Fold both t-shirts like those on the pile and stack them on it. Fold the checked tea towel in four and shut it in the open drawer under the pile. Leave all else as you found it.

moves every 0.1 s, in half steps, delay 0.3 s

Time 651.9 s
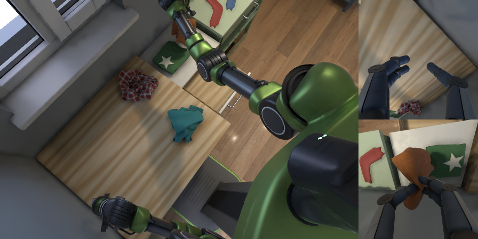C574 R511738451510599513440517422000t500493641i512507645m488509645e538689355 L435742230488599508401488510035t500526645i512474647m488474647e532722191

Le492536503
hold
L501500497
hold
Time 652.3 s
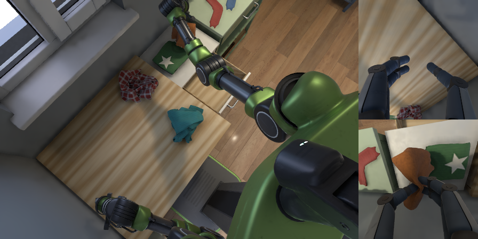C574 R511746451510599513440517422000t500493641i512507645m488509645e538699355 L435751230489599508401488510035t500526645i512474647m488474647e532731191

hold
hold
hold
hold
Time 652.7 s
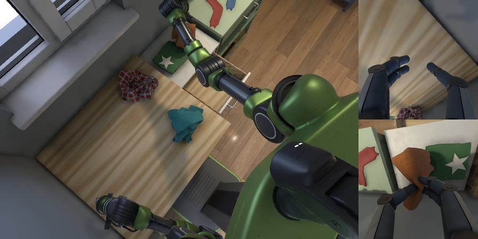C574 R511747451510599513440517422000t500493641i512507645m488509645e538700355 L435752230488599508401488510035t500526645i512474647m488474647e532733191

R502498499
R504498502503500498500
R506498506508500495500
R505498508512500490500
R505500508514498489500
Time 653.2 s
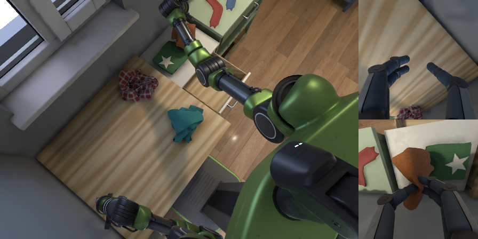C574 R512747451510599513440517422000t500493641i512507645m488509645e538700355 L435752230489599508401488510035t500526645i512474647m488474647e532733191

R506500510516498488500
R505502508518498487500
R503502505519500486500
R502504503518500487500
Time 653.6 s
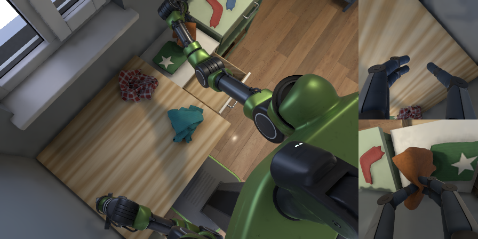C574 R513747454516597520442525423000t500493641i512507645m488509645e537701354 L435752230489599508401488510035t500526645i512474647m488474647e532733191

R502508499517500489500
R501514497515500490500i500485493
R501516497514500492500
R501514497511500491500
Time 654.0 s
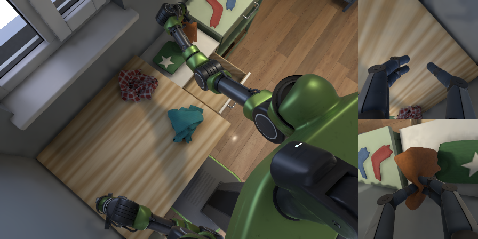C574 R513748455523593530444538426000t500493641i512507645m488509645e536702352 L435752230489599508401488510035t500526645i512474647m488474647e532733191

hold
hold
hold
hold
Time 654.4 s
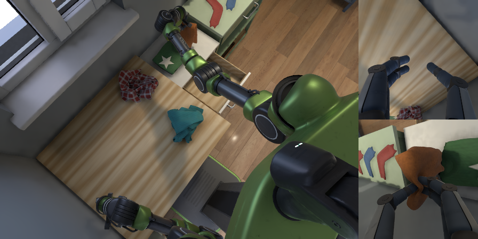C574 R513751455528589537447546429000t500493641i512507645m488509645e535704350 L435752230489599508401488510035t500526645i512474647m488474647e532733191

hold
hold
hold
hold
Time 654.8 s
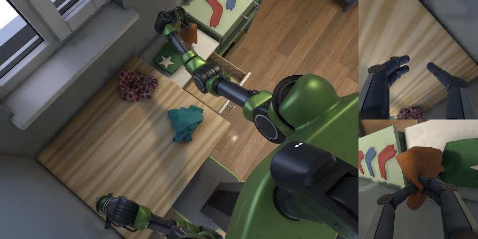C574 R513751455529588537447547429000t500493641i512507645m488509645e535704350 L435752230489599508401488510035t500526645i512474647m488474647e532733191

hold
hold
hold
R499506494
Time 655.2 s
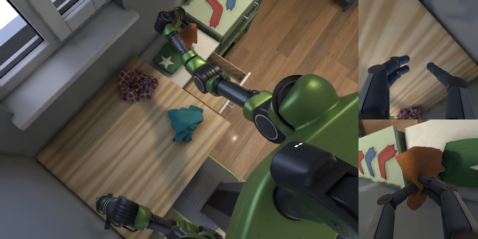C574 R514751455529588537447547429000t500493641i512507645m488509645e535704350 L435752230489599508401488510035t500526645i512474647m488474647e532733191

R496514490
R492520484
R488518481503500501500
R486514478
R484508475503500498500
R482504471505500497500
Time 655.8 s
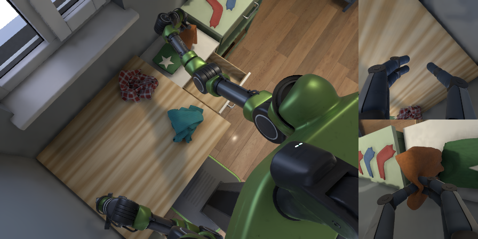C574 R513753454529588537447547430000t500493641i512507645m488509645e535705349 L435752230489599508401488510035t500526645i512474647m488474647e532733191

R480502468505500497500
R478502464505500497500
R477504463505500497500t500517491
R476504461504500495500
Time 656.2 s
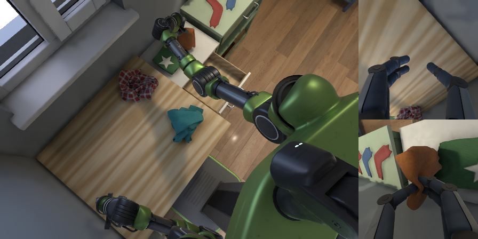C574 R510756451529587539447549430000t500493641i512507645m488509645e534707346 L435752230489599508401488510035t500526645i512474647m488474647e532733191

R473506460504500495500
R475510459
R473514460
R474518462502500499500
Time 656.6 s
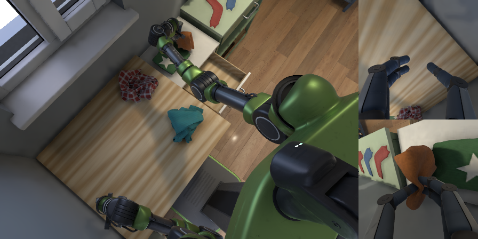C574 R506757445531586542448552432000t500493642i512507645m488509645e533709342 L435752230489599508401488510035t500526645i512474647m488474647e532733191

R474524462
R476528461502500499500
R475528464
R477528467
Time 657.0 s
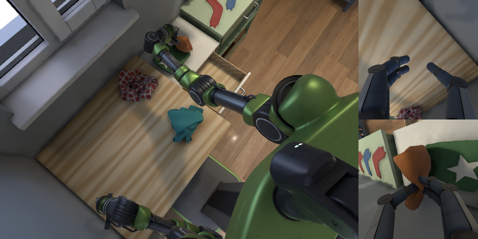C574 R501759438532584543449554433000t500493642i512507645m488509645e531711338 L435752230489599508401488510035t500526645i512474647m488474647e532733191

R482528471
R484528475498500501500
R485528476497500502500
R486526478496500505500
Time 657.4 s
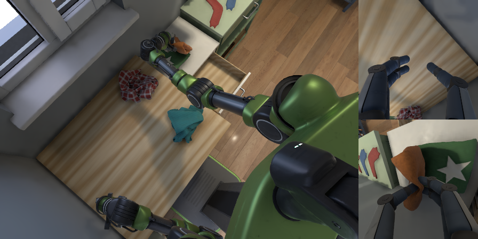C574 R496764432533584543449554433000t500493642i512507645m488509645e529711336 L435752230489599508401488510035t500526645i512474647m488474647e532733191

R487526480
R489526483497500502500
R490524485497500502500
R493520488
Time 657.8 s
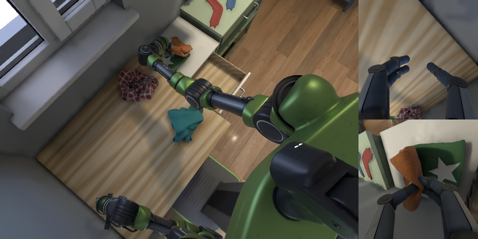C574 R493770428532585542449553432000t500493642i512507645m488509645e527711335 L435752230489599508401488510035t500526645i512474647m488474647e532733191

R494518490497500502500
hold
R500504496
hold
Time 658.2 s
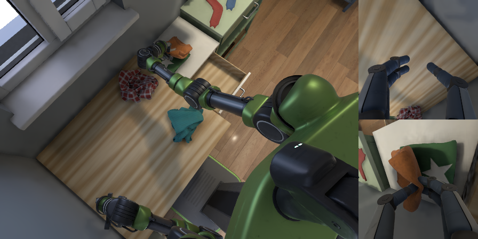C574 R491774425531586540448551432000t500493642i512507645m488509645e526710335 L435752230489599508401488510035t500526645i512474647m488474647e532733191

hold
hold
hold
R502498499
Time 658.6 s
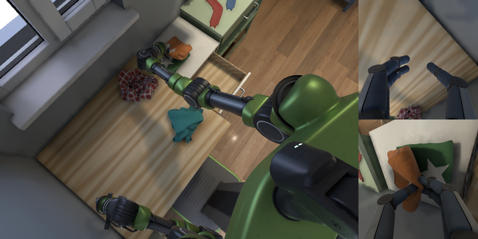C574 R491776425530587539447550431000t500493642i512507645m488509645e525709335 L435752230489599508401488510035t500526645i512474647m488474647e532733191

R503498501
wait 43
R500504496
R499510494499500503500
R495516492
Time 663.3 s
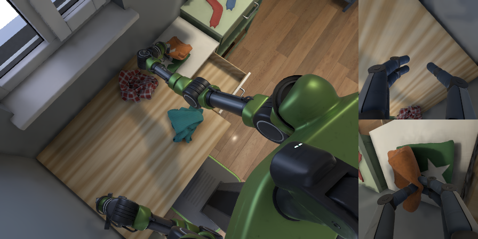C574 R491776425530587539448550431000t500493642i512507645m488509645e525709335 L435752230489599508401488510035t500526645i512474647m488474647e532733191

R494518490498498504500
R494522490495498503500
R495524489
R495524489495500503500
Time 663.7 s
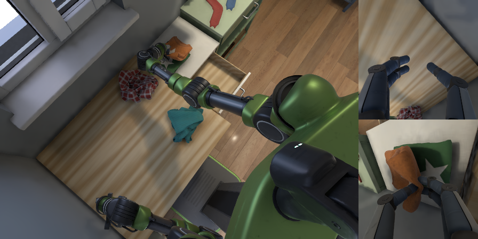C574 R490778424529587539447549431000t500493642i512507645m488509645e524709335 L435752230489599508401488510035t500526645i512474647m488474647e532733191

R495524489494500506500
R496524490494500506500
R499522494494500506500
R500518496495500503500
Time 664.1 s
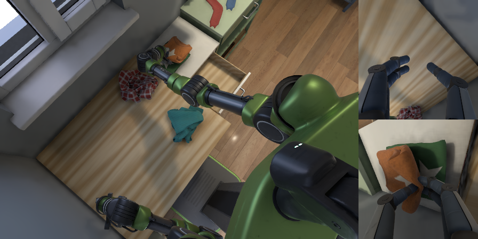C574 R489783423528589537447546429000t500493642i512507645m488509645e523707336 L435752230489599508401488510035t500526645i512474647m488474647e532733191

R501514494495500503500
R501508494
hold
hold
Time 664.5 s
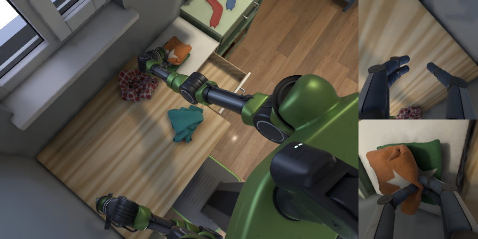C574 R488787422525591534445542428000t500493642i512507645m488509645e521704338 L435752230489599508401488510035t500526645i512474647m488474647e532733191

hold
R501496497498500501500t500514493i500488494m500487494
R500496496495500503500t500502499i500499498m500498498
R500496496493500504500t500488503i500511501m500510501
R501496494493500507500t500483504i500515502m500514502
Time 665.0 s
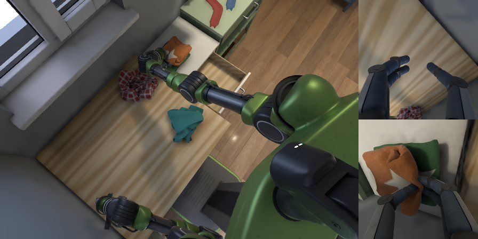C574 R488788421524591533445541427000t500493642i512507645m488509645e521703339 L435752230489599508401488510035t500526645i512474647m488474647e532733191

R500494496493500507500t500482504i500516502m500514502
R500494493492500505500t500489502i500510501m500509501
R499494494492500505500t500496500i500504500m500503500
R499494494492500505500
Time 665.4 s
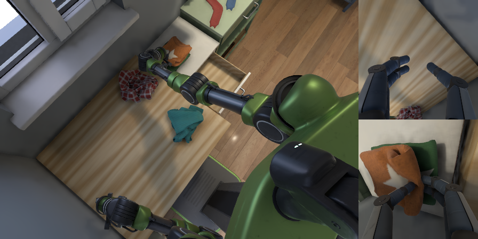C574 R487788421522593529444536426018t500482645i512517646m488518646e522705338 L435752230489599508401488510035t500526645i512474647m488474647e532733191

R499496494493500504500t500501500i500499500
R499494494494500506500
R499492491491500508500
R495488489489500509500
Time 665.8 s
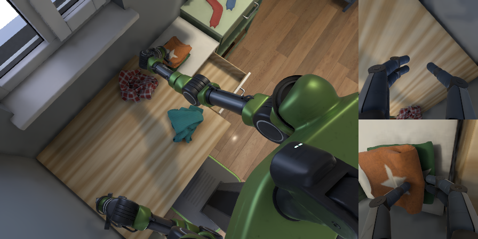C574 R487787420518595524443531424031t500475645i512524646m488524647e524707337 L435752230489599508401488510035t500526645i512474647m488474647e532733191

R494484487488500507500
R493484485488500507500
R493484485488500510500
R492484486488500510500
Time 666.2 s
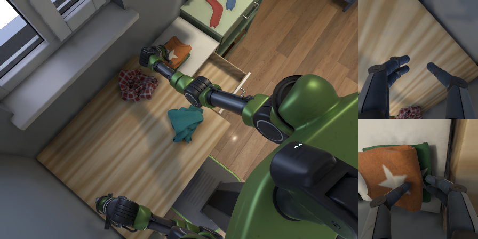C574 R486786418514597519441524423030t500476646i512523646m488524646e526709336 L435752230489599508401488510035t500526645i512474647m488474647e532733191

R492486486491500508500
R492490486493500504500
R492492486495500503500
R493492485495500503500
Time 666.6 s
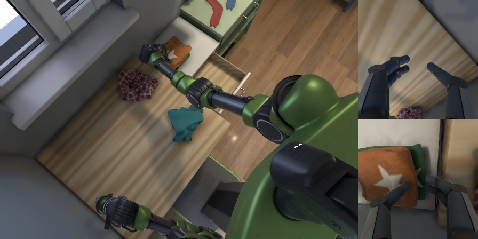C574 R484784416509599512440515421030t500476646i512523646m488524646e528711336 L435752230489599508401488510035t500526645i512474647m488474647e532733191

R493490485495500503500
R493490485495500503500
R493490488495500503500
R493492488496500505500
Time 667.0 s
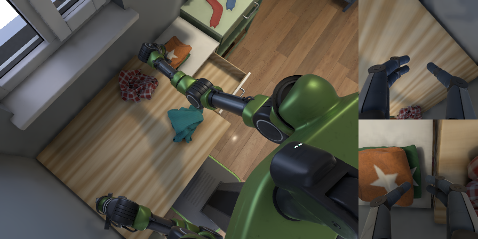C574 R482782414507599509440511421030t500476646i512523646m488524646e528711335 L435752230489599508401488510035t500526645i512474647m488474647e532733191

R495494492
R499496494
hold
hold
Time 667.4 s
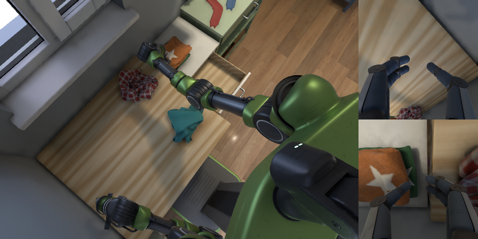C574 R481781412504600506440507420030t500476646i512523646m488524646e529712335 L435752230489599508401488510035t500526645i512474647m488474647e532733191

R504474500497500502500
R508452497493500504500
R513434499492500505500
R520432497492500505500
R529430501494494506500
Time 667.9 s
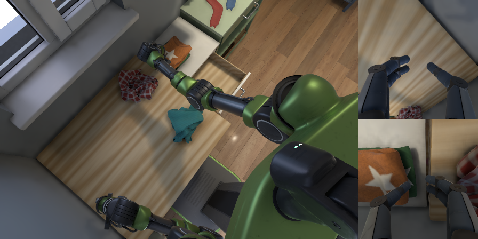C574 R481780411504600505440506420030t500476646i512523646m488524646e529713334 L435752230489599508401488510035t500526645i512474647m488474647e532733191

R537430503500488507500
R544430503504482507500
R549430503506480506500
R554430504506478506500
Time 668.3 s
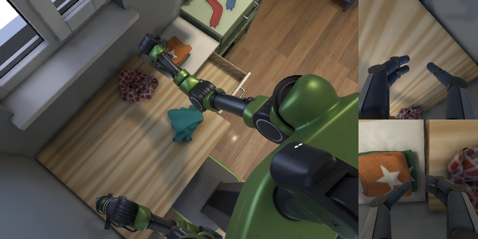C574 R483769411500600501440501420030t500476646i512523646m488524646e532715334 L435752230489599508401488510035t500526645i512474647m488474647e532733191

R554432504506478506500
R555432505507480507500
R553432505507480507500
R554430504506480506500
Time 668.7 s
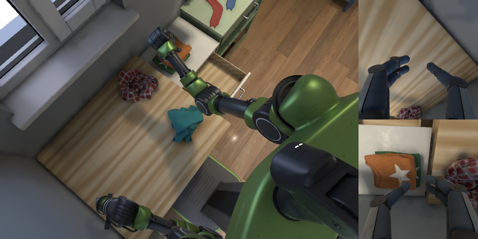C574 R491757412496600503450501413030t500476646i512523646m488524646e540720331 L435752230489599508401488510035t500526645i512474647m488474647e532733191

R550434504506480506500
R537454503
R519476500
R504492500500498500500
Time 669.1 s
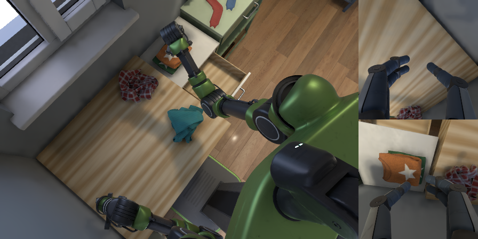C574 R501745413491599507461503408030t500476646i512523646m488524646e546724329 L435752230489599508401488510035t500526645i512474647m488474647e532733191

hold
hold
R501498497
hold
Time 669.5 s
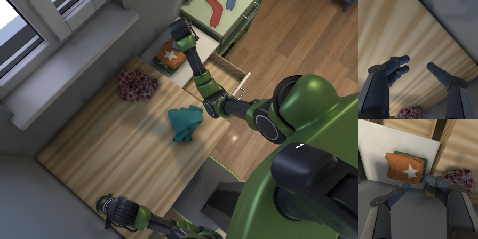C574 R505739414489599508467503406030t500476646i512523646m488524646e548724329 L435752230488599508401488510035t500526645i512474647m488474647e532733191

R503498486500494500500 L510496515500502500500
R505496466502484499500 L524490546500506500500
R505496447503474498500 L537484574502508499500
R506494437502470496500 L544482588501510497500
